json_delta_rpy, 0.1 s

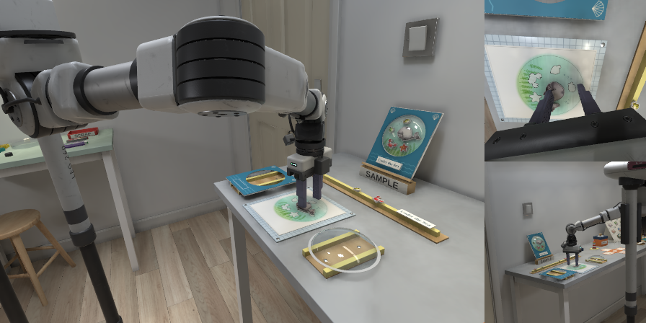R 722 120 24, 0 1 -100, 79 61 1, 46. Base. Camera 564 -495 357, 0 94 -34, 100 -3 -8

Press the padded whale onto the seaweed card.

{"arm": {"position": {"x": 0.0, "y": -0.3, "z": -1.4}}}
